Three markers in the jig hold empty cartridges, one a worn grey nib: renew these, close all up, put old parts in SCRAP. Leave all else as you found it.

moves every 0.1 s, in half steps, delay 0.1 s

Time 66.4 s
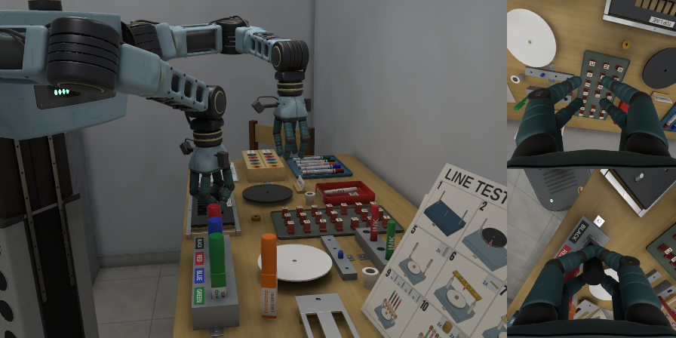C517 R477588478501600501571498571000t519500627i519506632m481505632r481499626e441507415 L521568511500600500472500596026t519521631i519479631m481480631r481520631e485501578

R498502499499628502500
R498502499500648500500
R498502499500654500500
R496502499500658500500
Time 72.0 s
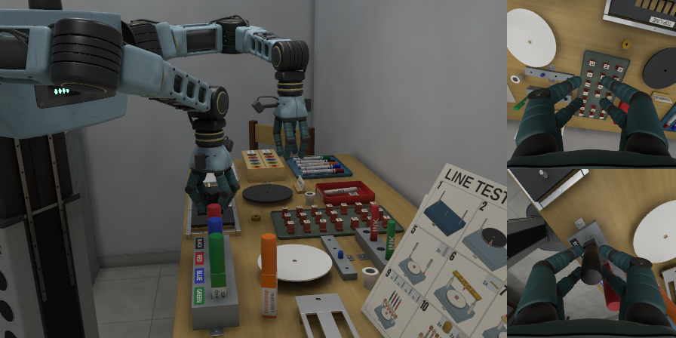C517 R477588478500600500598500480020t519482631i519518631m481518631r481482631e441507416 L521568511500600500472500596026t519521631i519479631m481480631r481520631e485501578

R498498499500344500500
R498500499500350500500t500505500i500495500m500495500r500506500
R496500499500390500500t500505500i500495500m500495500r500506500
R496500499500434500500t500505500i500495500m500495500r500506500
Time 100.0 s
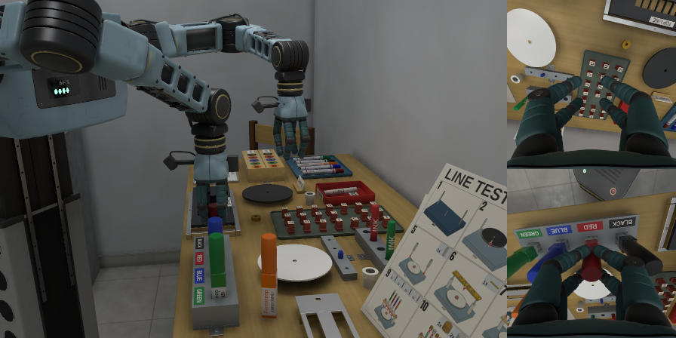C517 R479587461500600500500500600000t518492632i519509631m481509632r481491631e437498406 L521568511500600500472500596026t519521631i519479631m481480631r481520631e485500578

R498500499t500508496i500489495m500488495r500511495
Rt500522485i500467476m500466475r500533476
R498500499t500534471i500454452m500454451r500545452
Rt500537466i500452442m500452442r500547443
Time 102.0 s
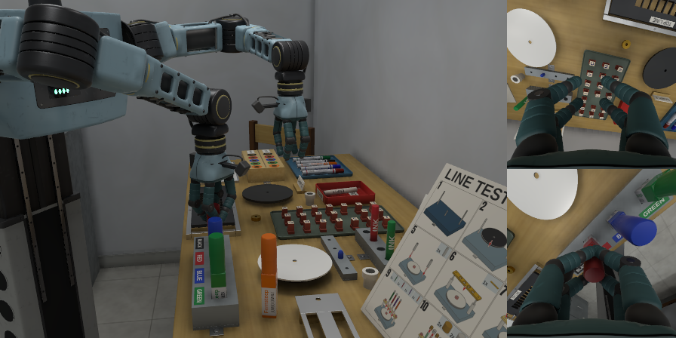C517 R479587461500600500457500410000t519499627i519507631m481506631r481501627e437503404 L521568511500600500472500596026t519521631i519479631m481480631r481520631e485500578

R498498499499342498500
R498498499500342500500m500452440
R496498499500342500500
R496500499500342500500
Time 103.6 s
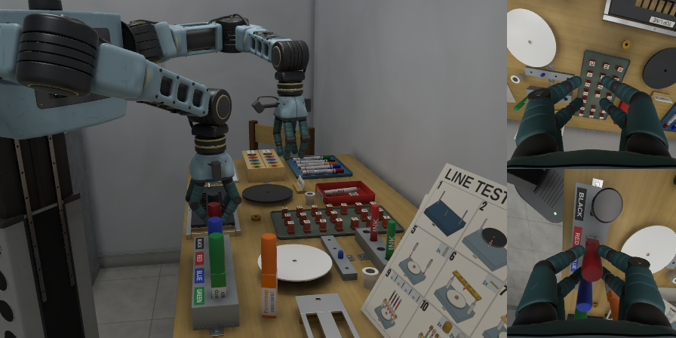C517 R479587461500600500596500529021t518481631i519518631m481517631r481483631e436506403 L521568511500600500472500596026t519521631i519479631m481480631r481520631e485500578

R498498499500518500500t500501500r500499500
R498498499500560500500i500499500e501494502
R498498499500604500500
R496498499500636500500
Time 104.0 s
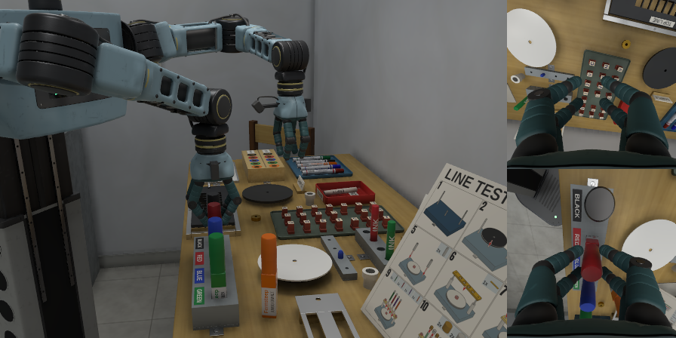C517 R479587461500600500600500506020t518482631i519518631m481518631r481482631e436505403 L521568511500600500472500596026t519521631i519479631m481480631r481520631e485500578

R496500499500650500500
R496500499500654500500
R498500499500656500500e501492504
R498498499500658500500
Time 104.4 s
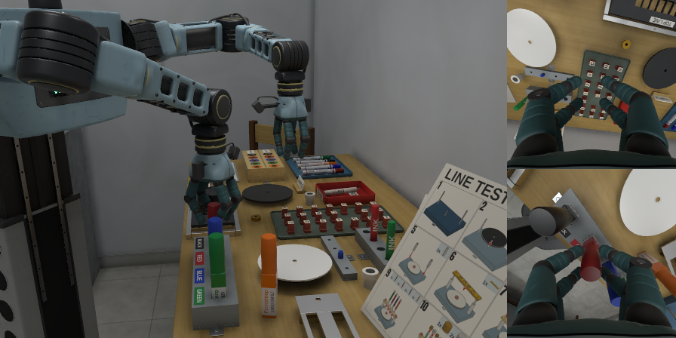C517 R479587461499600500574501433020t518482631i519518631m481518631r481482631e436505403 L521568511500600500472500596026t519521631i519479631m481480631r481520631e485500577

R498498499501658498500
R496498499500658500500
R496498499500658500500
R496498499500658500500
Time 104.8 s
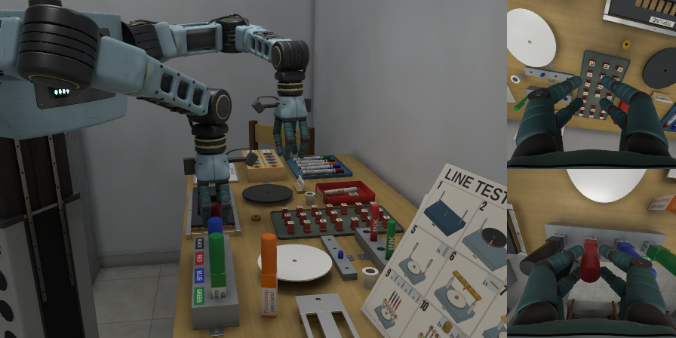C517 R479587461500600500500500400020t518482631i519518631m481518631r481482631e436503403 L521568511500600500472500596026t519521631i519479631m481480631r481520631e485500578

R498498499500658500500
R498500499500658500500
R498500499500658500500
R498500499500658500500
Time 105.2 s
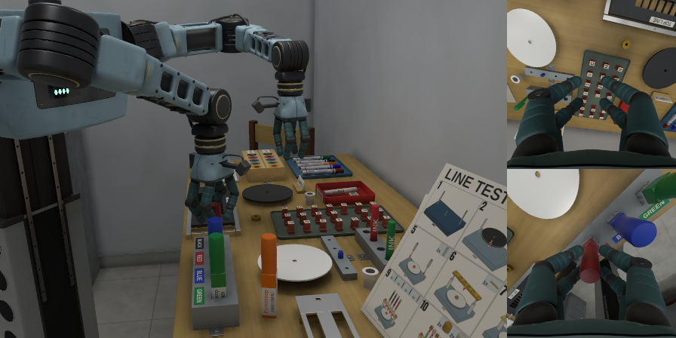C517 R479587461500600500426500433020t518482631i519518631m481518631r481482631e437503404 L521568511500600500472500596026t519521631i519479631m481480631r481520631e485500578

R496498499500658500500e502486507
R496498499500658500500
R496498499500658500500
R496498501500656500500
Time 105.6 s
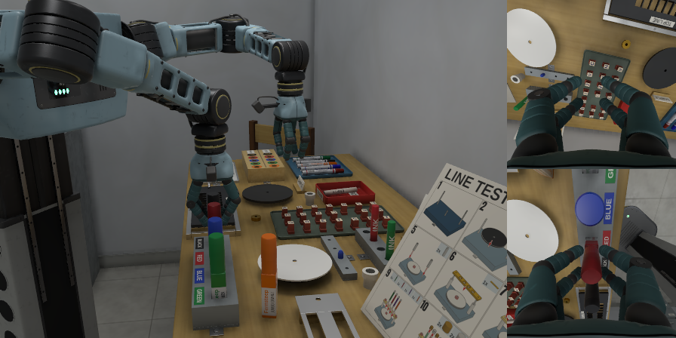C517 R479587461500600500401500511020t518482631i519518631m481518631r481482631e437501404 L521568511500600500472500596026t519521631i519479631m481480631r481520631e485500578

R498498499500656500500
R498500499502658501500
R498500499502658501500t500505500i500495500m500495500r500505500
R496500499502658501500
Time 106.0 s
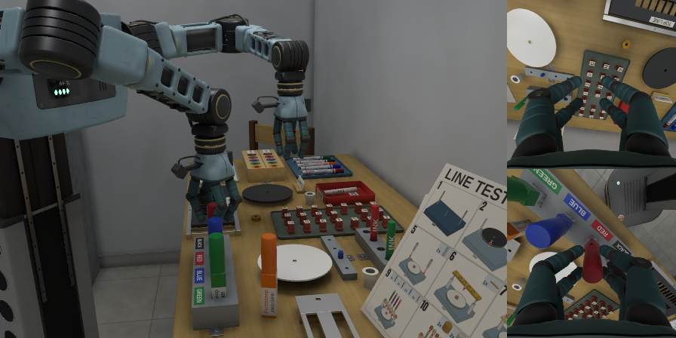C517 R479587461500600500441500581019t518483631i519518631m481518631r481482631e437500405 L521568511500600500472500596026t519521631i519479631m481480631r481520631e485500578

R496498499500640500500i500495500m500495500r500505500
R496498499500598500500t500505500i500495500m500495500r500505500
Rt500505500i500495500m500495500r500505500
Ri500495500m500495500r500505500
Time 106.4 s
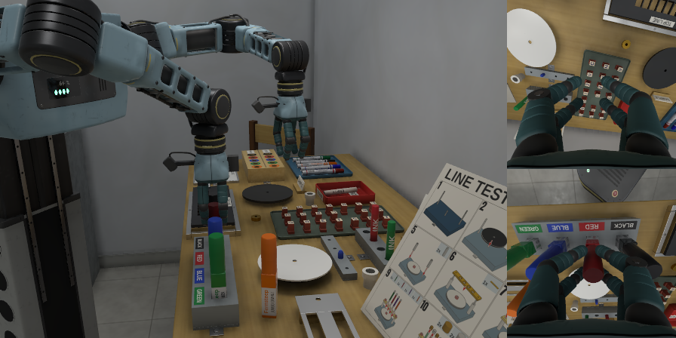C517 R479587461500600500498500600006t518489631i519511631m481512631r481488631e437498406 L521568511500600500472500596026t519521631i519479631m481480631r481520631e485500578

Rt500505500i500495500m500495500r500505500
Rt500505500i500495500m500495500r500505500
Rt500503500i500497500m500499500r500503500
R498500499500482500500t500513492i500478487m500477487r500522487
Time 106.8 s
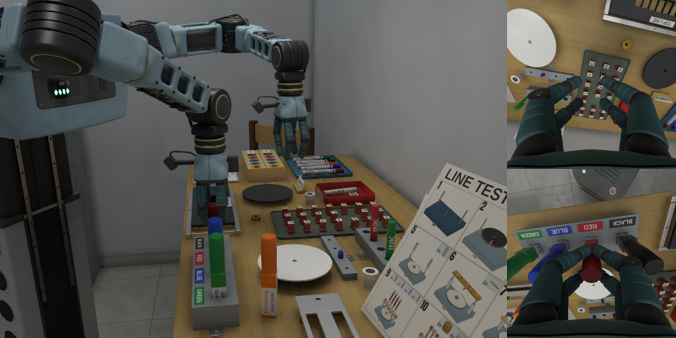C517 R479587461500600500501500600000t518493632i519508632m481508632r481492632e437498406 L521568511500600500472500596026t519521631i519479631m481480631r481520631e485500578

R498500499500440500500t500527480i500460465m500459465r500540466
R498500499500396500500t500536467i500453443m500452443r500546444
R498498499500364500500t500535469i500453444m500453444r500546445
R498498499501350498500
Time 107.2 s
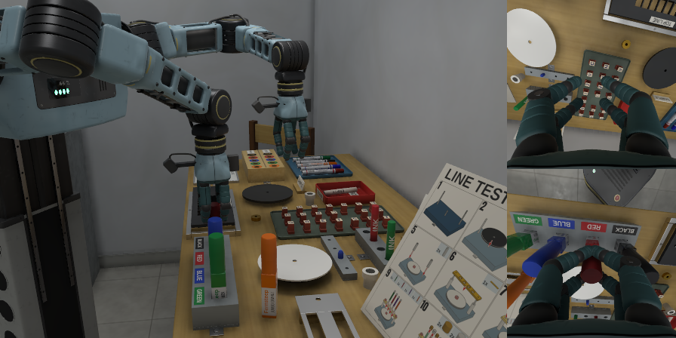C517 R479587461500600500460500592000t519497628i519505630m481505630r481496629e437500405 L521568511500600500472500596026t519521631i519479631m481480631r481520631e485500578

R496498499501346498500t500534471
R496498499501344498500
R496498499498342499500e500504500
R498498499498342499500
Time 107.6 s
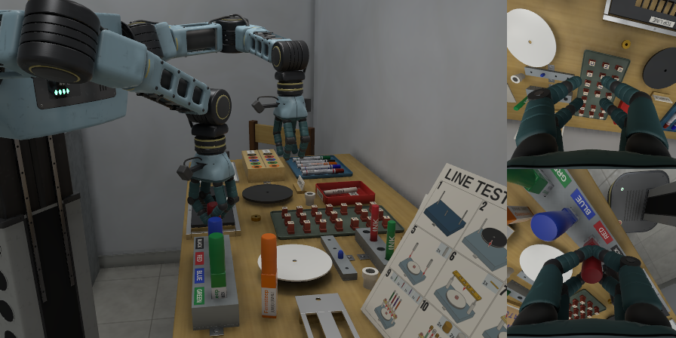C517 R479587461500600501406500533000t519497628i519505630m481505630r481496629e437501404 L521568511500600500472500596026t519521631i519479631m481480631r481520631e485500578

R498498499498342499500
R498498499500342500500
R496500499501342498500
R496500499501342498500
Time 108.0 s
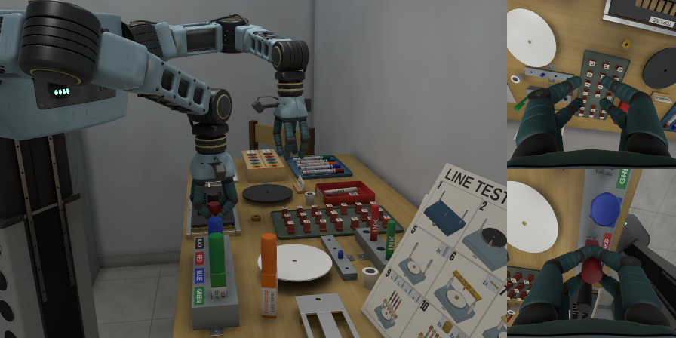C517 R479587461500600500412500452000t519497628i519505630m481505630r481496629e437502404 L521568511500600500472500596026t519521631i519479631m481480631r481520631e485500578

R496500499501342498500
R498498499500342500500
R498498499500342500500
R498498499500342500500
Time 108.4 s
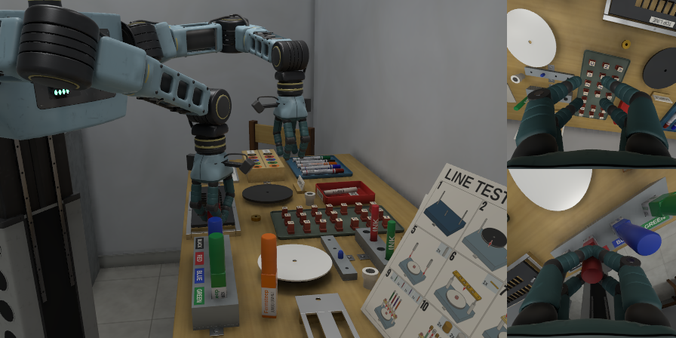C517 R479587461500600500477500403000t519497628i519505630m481505630r481496629e437504403 L521568511500600500472500596026t519521631i519479631m481480631r481520631e485500578

R496498499501342498500e500498500
R496500499501342498500
R496500499501342498500
R496500499500342500500
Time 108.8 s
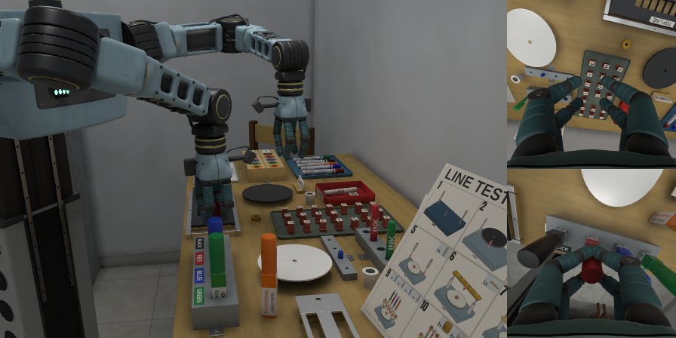C517 R479587461500600500556500417000t519497628i519505630m481505630r481496629e436504403 L521568511500600500472500596026t519521631i519479631m481480631r481520631e485500578

R496498499498342499500
R498498499498342499500
R498498499500342500500
R498498499500360500500t499532474i500454448m500456449r500544450
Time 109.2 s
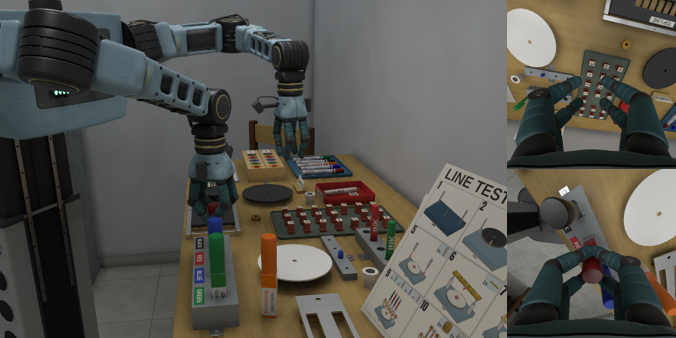C517 R479587461500600500599500487000t519497628i519505630m481504630r481497629e436505403 L521568511500600500472500596026t519521631i519479631m481480631r481520631e485500578

R498498499500402500500t499519486i500466471m500468472r500532473
Rt499498499i500495495m500496495r500503496
Rt499484504i500513501m500514502r500486502
Ri500513501m500515502r500485502
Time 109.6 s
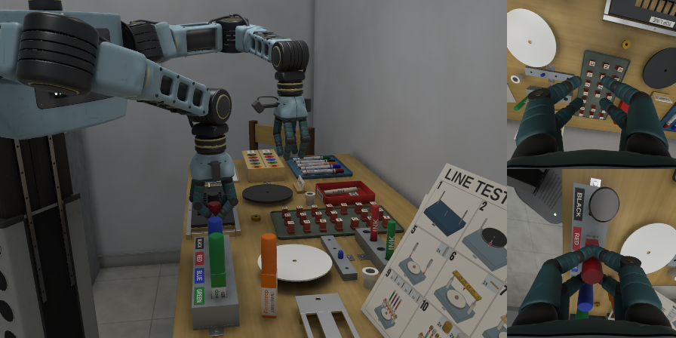C517 R479587461500600500596500528000t519495627i519504628m481504628r481495628e436505403 L521568511500600500472500596026t519521631i519479631m481480631r481520631e485500578

Rt500485504i500516503m500517503r500484503
Rt500493501i500512502m500513502r500491502
R496500499t500498500i500506501m500506501r500497501
R496500499500518500500t500501500i500501500m500500501
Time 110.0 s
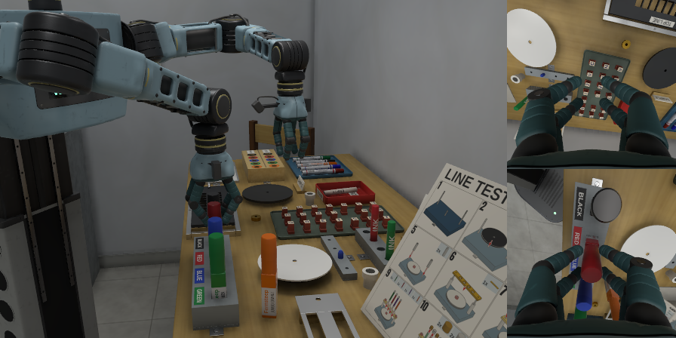C517 R479587461500600500596500529023t518480631i519520631m481520631r481481631e436505403 L521568511500600500472500596026t519521631i519479631m481480631r481520631e485500578

R496500499500560500500i500498500m500498500r500501500
R496500499500604500500
R498498499500636500500i500498500
R498498499500650500500e499490502
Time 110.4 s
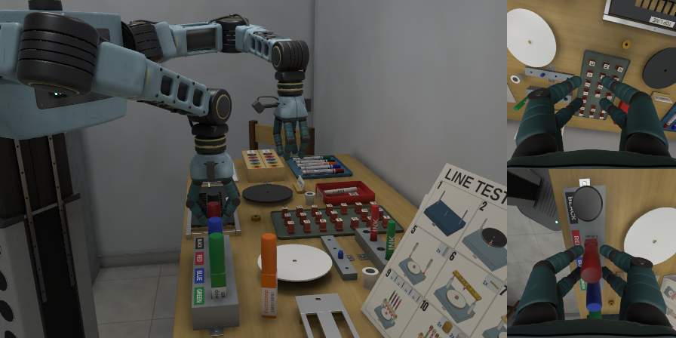C517 R479587461500600500599500488020t518482631i519519631m481519631r481482631e436505403 L521568511500600500472500596026t519521631i519479631m481480631r481520631e485500578

R498498499501654498500m500499500
R496498499501656498500
R496498499501658498500
R496500499502658501500
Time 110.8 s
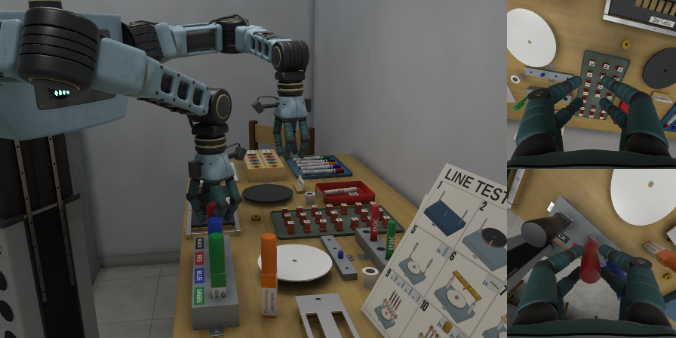C517 R479587461500600500559500419020t518482631i519518631m481518631r481482631e436504403 L521568511500600500472500596026t519521631i519479631m481480631r481520631e485501578

R496500499502658501500
R498500499500658500500
R498500499500658500500
R498498499500658500500
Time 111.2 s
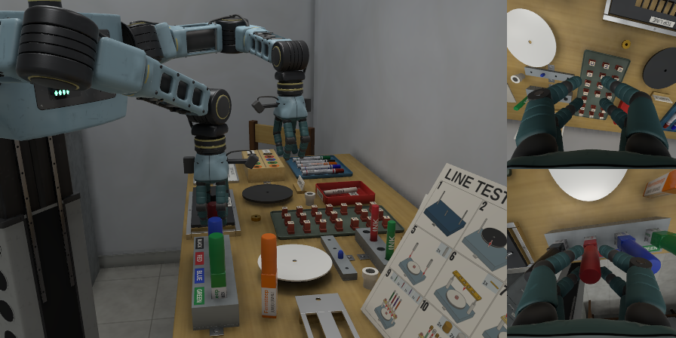C517 R479587461500600500479500402020t518482631i519518631m481518631r481482631e436504403 L521568511500600500472500596026t519521631i519479631m481480631r481520631e485501578

R496498499500658500500
R496498499500658500500e501488504
R496498499500658500500
R498498499500656500500
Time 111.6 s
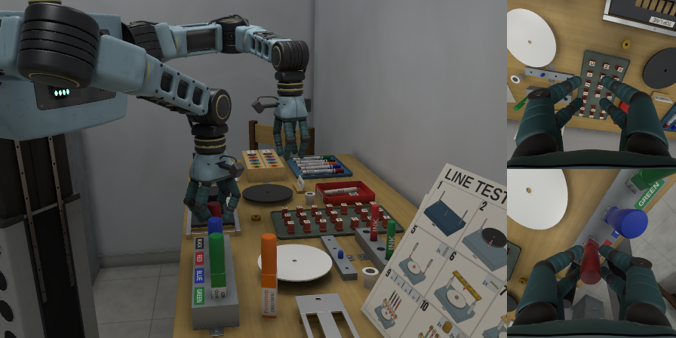C517 R479587461500600500413500450020t518482631i519518631m481518631r481482631e437502404 L521568511500600500472500596026t519521631i519479631m481480631r481520631e485501578

R498500501500656500500
R498500499500658500500
R498500499500658500500
R496498499502658501500
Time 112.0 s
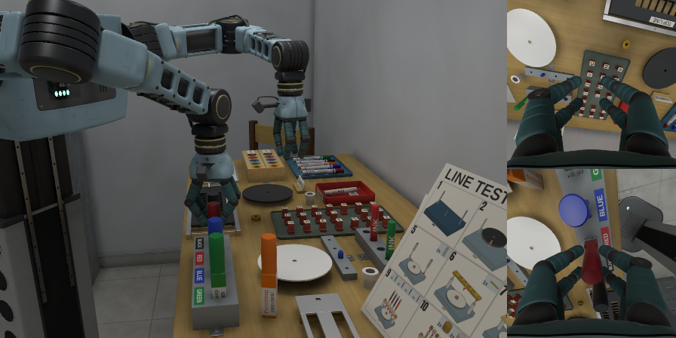C517 R479587461500600500405500531020t518482631i519518631m481518631r481482631e437501405 L521568511500600500472500596026t519521631i519479631m481480631r481520631e485501578

R496498499502658501500
R496498499502658501500t500505500i500495500m500495500r500506500
R496500499500658500500
R498500499500640500500t500505500i500495500m500495500r500506500
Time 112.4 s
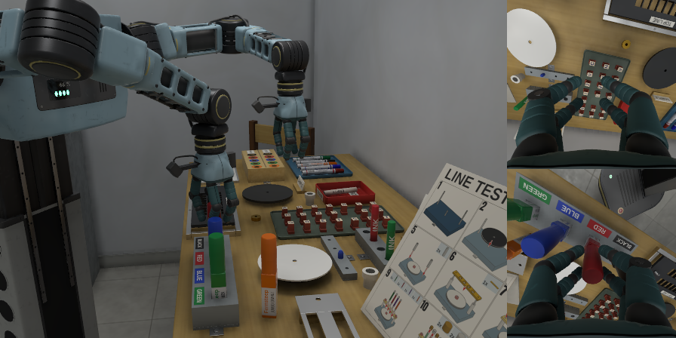C517 R479587461500600500459500591014t518485631i519515631m481515631r481485631e437500405 L521568511500600500472500596026t519521631i519479631m481480631r481520631e485501578

R498500499500598500500t500506500i500495500m500495500r500506500
R498498499t500505500i500495500m500495500r500506500
Rt500506500i500495500m500495500r500506500
Rt500506500i500495500m500495500r500506500
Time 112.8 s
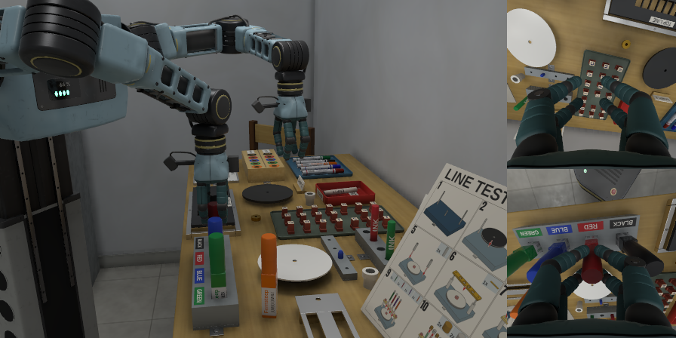C517 R479587461500600500500500600002t518491631i519510631m481510631r481492632e437499406 L521568511500600500472500596026t519521631i519479631m481480631r481520631e485501578

Ri500495500m500495500
Rt500505497i500492496m500492496r500508496
R496500499500482500500t500520487i500469479m500469479r500531478
R498500499500440500500t500532473i500455455m500455455r500545453
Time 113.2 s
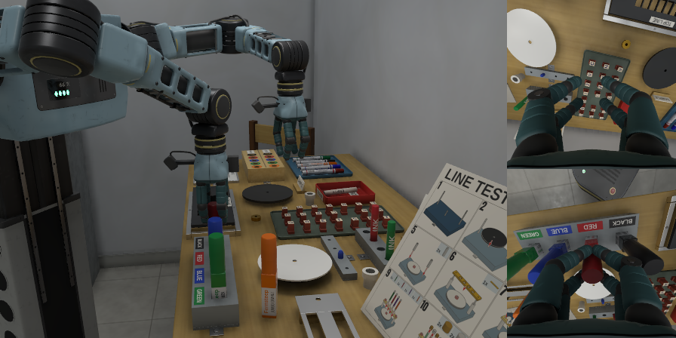C517 R479587461500600500499500600000t519495630i519507631m481506631r481495631e437499405 L521568511500600500472500596026t519521631i519479631m481480631r481520631e485501578

R498498499500396500500t500537467i500452443m500452443r500548441
R498498499500364500500t500534469i500454446m500454446r500545444e502508501
R496498499501350498500t499533471
R496498499499344498500i500454445
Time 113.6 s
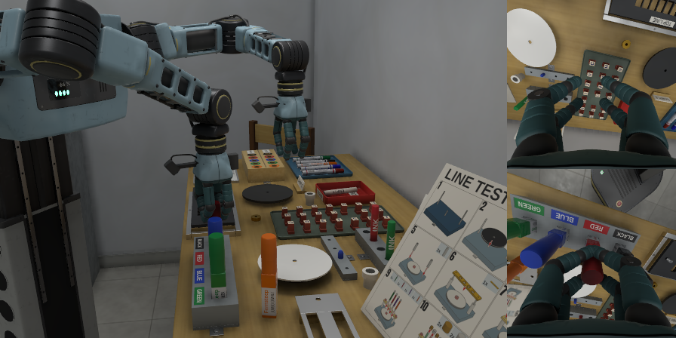C517 R479587461500600500443499582000t520499628i519505630m481504629r481498629e437500405 L521568511500600500472500596026t519521631i519479631m481480631r481520631e485501578

R496500499499344498500
R496500499498342499500i500453444m500455446
R498498499500342500500
R498498499500342500500
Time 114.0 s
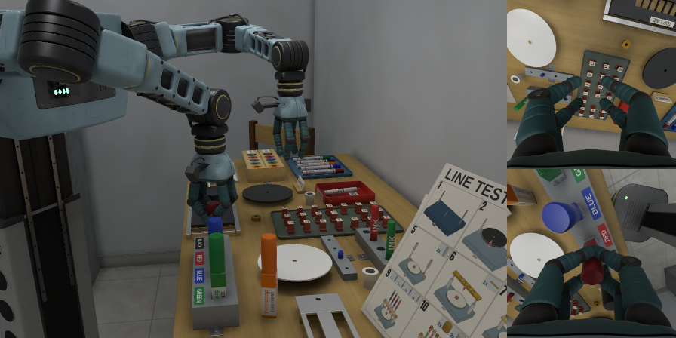C517 R479587461500600500401500513000t519499628i519506630m481503629r481498629e437502404 L521568511500600500472500596026t519521631i519479631m481480631r481520631e485500578

R496498499500342500500
R496498499501342498500
R496498499501342498500i500452443
R498500499501342498500
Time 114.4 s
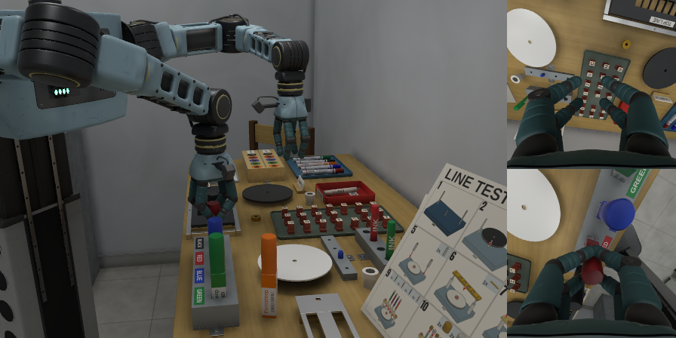C517 R479587461500600500424500435000t519499628i519507631m481503629r481497630e436503403 L521568511500600500472500596026t519521631i519479631m481480631r481520631e485500578

R498500499499342498500e501502502
R498500499498342499500m500456447
R496498499498342499500r500546443
R496498499500342500500
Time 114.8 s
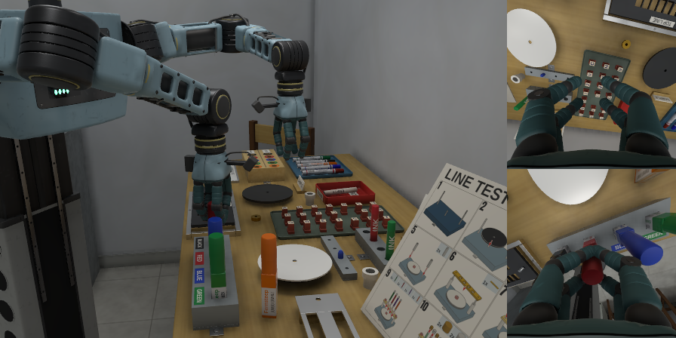C517 R479587461500600500498500400000t519499628i519507631m481503629r481497630e437504404 L521568511500600500472500596026t519521631i519479631m481480631r481520631e485500578

R496498499500342500500
R496500499500342500500
R498500499500342500500r500547442
R498498499500342500500
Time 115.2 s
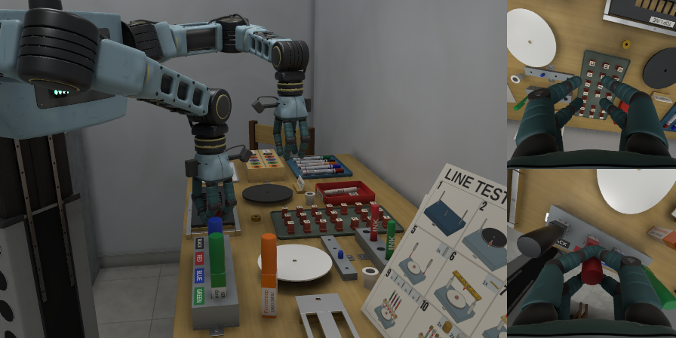C517 R479587461500600500573500431000t519499628i519507631m481501628r481496631e436505403 L521568511500600500472500596026t519521631i519479631m481480631r481520631e485500578

R498498499500342500500m500458449r500547441
R498498499500342500500m500459450
R496498499500342500500r500548440
R496498499500342500500e501502498
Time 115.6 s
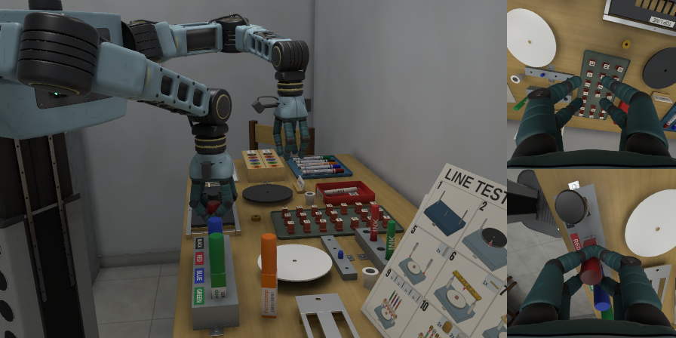C517 R479587461500600500600500508000t519499628i519507631m481500627r481495631e436506403 L521568511500600500472500596026t519521631i519479631m481480631r481520631e485500578

R496494499500360500500
R498482499500402500500
R498468499
R498460499r500549439
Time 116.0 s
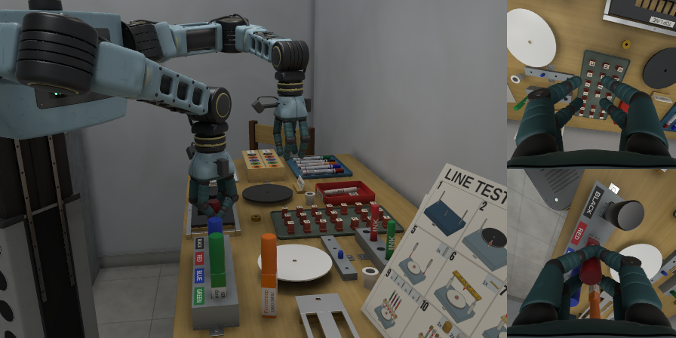C517 R479585461500600500577500563000t519499628i519507631m481500627r481494632e436505402 L521568511500600500472500596026t519521631i519479631m481480631r481520631e485500578

R496462499
R496474499
Rm500459451r500549438
hold
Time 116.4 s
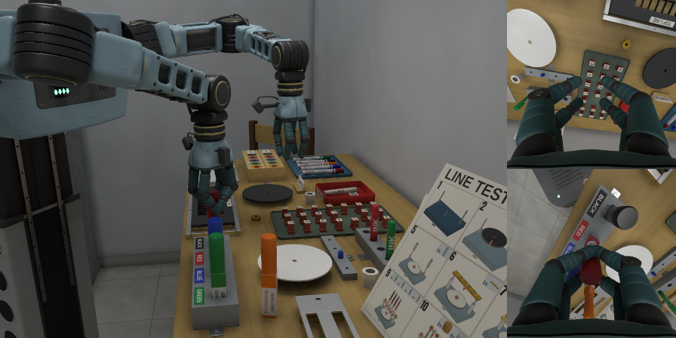C517 R479581461500600500575500566000t519499628i519507631m481500627r481494632e436502402 L521568511500600500472500596026t519521631i519479631m481480631r481520631e485500578

hold
R498498499
hold
R498490499
R496468499
R499444491500504500500 L492500491
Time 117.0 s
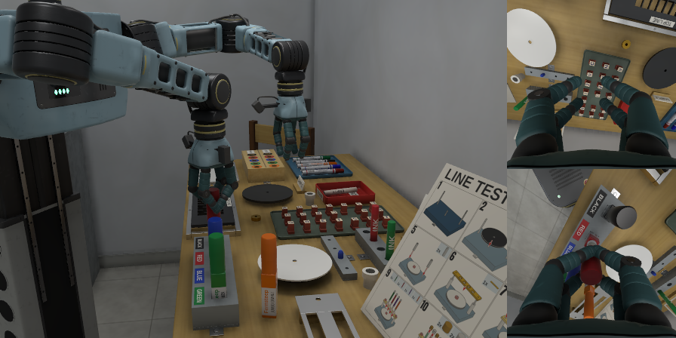C517 R479579461500600500576500566000t519499628i519507631m481500627r481494632e436502402 L521568511500600500472500596026t519521631i519479631m481480631r481520631e485500578

R501428471500514500500 L477502474
R502432446500526500500 L458504447
R506452420500538500500e467468452 L435506419
R506474404500546500500 L417508395
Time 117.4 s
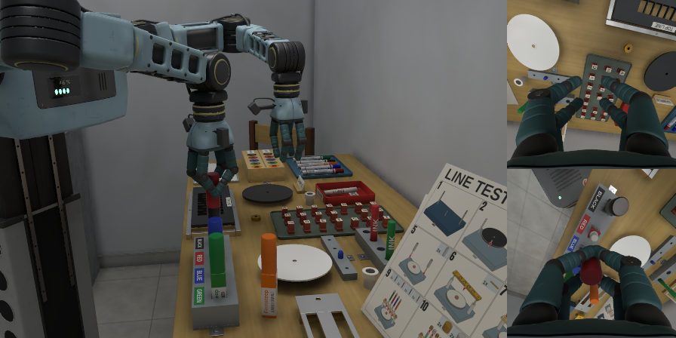C517 R480569455500600500582500557000t519499628i519507631m481500627r481494632e432497397 L516569505500600500472500596026t519521631i519479631m481480631r481520631e487500574

R507490395500550500500 L406510383
R508496392500552500500 L401512378
R508498392500552500500 L400512377e543490392
R507498394500552500500 L398512377e539490380
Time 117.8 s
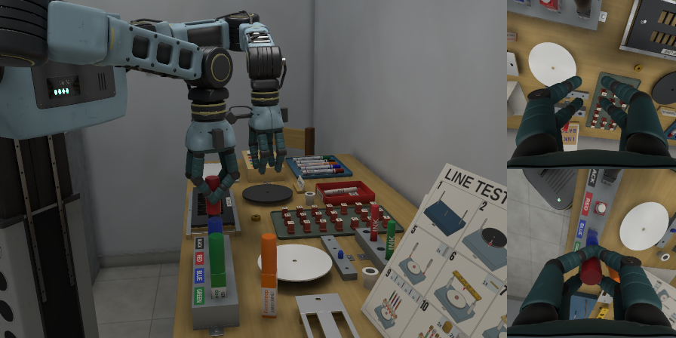C517 R482568439500600501594500533000t519499628i519507631m481500627r481494632e426495388 L503570487501600501472499596026t519521631i519479631m481480631r481520631e494498561

R507500394500552500500 L398512377e532492370
R508500400498548499500 L402518382e523504369
R505500416498540499500 L415536396e515516381
R504498439498530499500 L433556419e508524400
